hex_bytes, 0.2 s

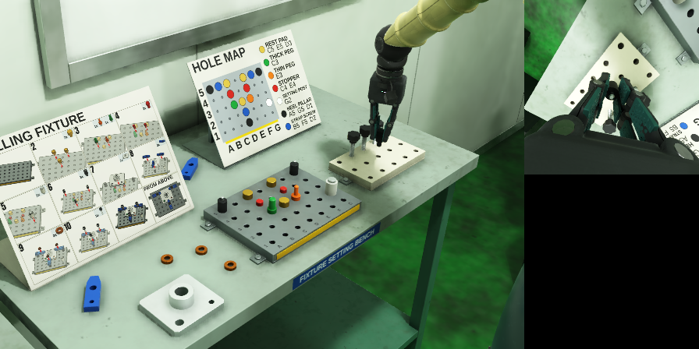R 321 791 1502, 0 100 1, -94 -1 34, 18. Camera 913, 2 53 85, 100 -3 0

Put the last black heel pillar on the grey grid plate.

A498B28098087F3749FFF
